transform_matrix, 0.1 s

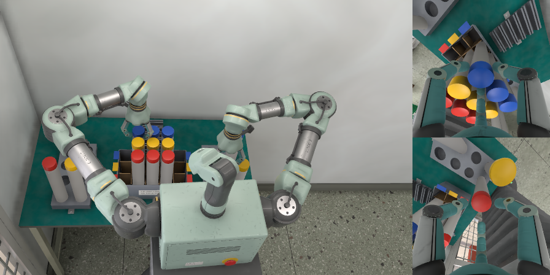R 329 -118 1080, 0 0 -100, -100 2 0, 57, tips 0 -36 147, 31 18 146, -31 18 146. L 492 189 1036, 0 0 -100, 98 -18 0, 50, tips 0 32 146, 29 -16 146, -29 -17 146. Base. Camera -426 190 2264, 57 -17 -80, -12 -99 12
right matrix: -0.016 -1.000 -0.002 0.329 -1.000 0.016 0.000 -0.118 0.000 0.002 -1.000 1.080; gripper: 0.057; thumb: 0.000 -0.036 0.147; index: 0.031 0.018 0.146; middle: -0.031 0.018 0.146
left matrix: 0.182 0.983 -0.001 0.492 0.983 -0.182 -0.001 0.189 -0.001 -0.001 -1.000 1.036; gripper: 0.050; thumb: 0.000 0.032 0.146; index: 0.029 -0.016 0.146; middle: -0.029 -0.017 0.146
base: 0.000 0.000 0.000

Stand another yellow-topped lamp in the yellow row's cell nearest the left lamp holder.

right matrix: -0.016 -1.000 -0.002 0.329 -1.000 0.016 0.001 -0.118 -0.001 0.002 -1.000 1.080; thumb: 0.000 -0.036 0.146; index: 0.032 0.018 0.146
left matrix: 0.182 0.983 -0.001 0.493 0.983 -0.182 -0.002 0.189 -0.002 0.000 -1.000 1.038; gripper: 0.051; thumb: 0.000 0.033 0.146; index: 0.030 -0.017 0.146; middle: -0.029 -0.018 0.146
